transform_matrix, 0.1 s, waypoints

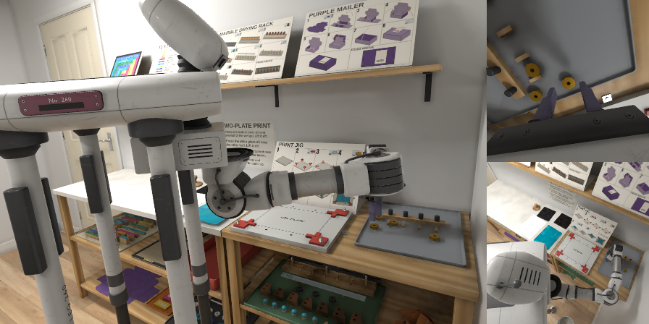R 749 235 858, 0 0 -100, -74 -67 0, 44. Base. Camera 238 -739 1326, 5 97 -23, 99 -7 -7
matrix: 0.672 -0.741 -0.002 0.749 -0.741 -0.672 -0.004 0.235 0.002 0.004 -1.000 0.858; gripper: 0.044
base: 0.000 0.000 0.000

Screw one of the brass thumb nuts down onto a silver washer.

matrix: 0.672 -0.740 -0.004 0.745 -0.740 -0.672 -0.003 0.237 -0.001 0.005 -1.000 0.820
